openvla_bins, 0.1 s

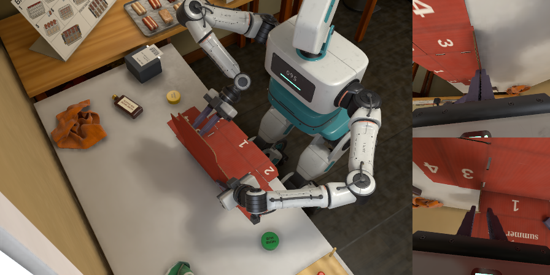R -42 -16 1575, -67 73 18, 60 66 -45, 30. L 50 155 1466, -37 -12 92, -79 56 -24, 2. Base. Camera 1388, -3 -55 -84

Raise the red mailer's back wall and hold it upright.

136 124 127 137 138 121 0 129 127 128 125 125 131 0 128 128 128
